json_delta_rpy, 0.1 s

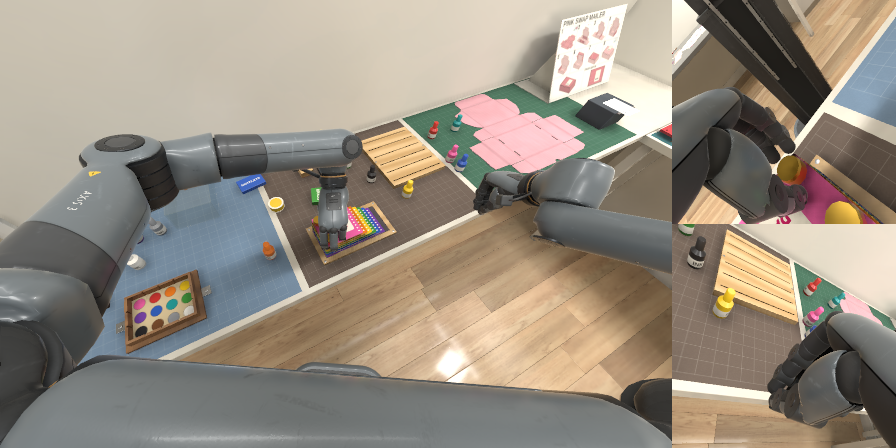R 521 -322 154, 1 1 -100, 100 8 1, 0, tips 16 41 123, 24 52 125, 6 50 124, -13 41 61. L 456 47 84, -4 0 -100, 99 13 -4, 32, tips 17 -22 123, 26 -71 125, 6 -71 124, -13 -40 66. Base. Head 4 56. Camera 121 4 639, 56 4 -83, 7 -100 0

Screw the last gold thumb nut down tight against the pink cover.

{"left": {"position": {"x": 0.3, "y": 0.9, "z": 0.0}, "rotation": {"roll": 0.1, "pitch": 0.0, "yaw": 8.7}}}
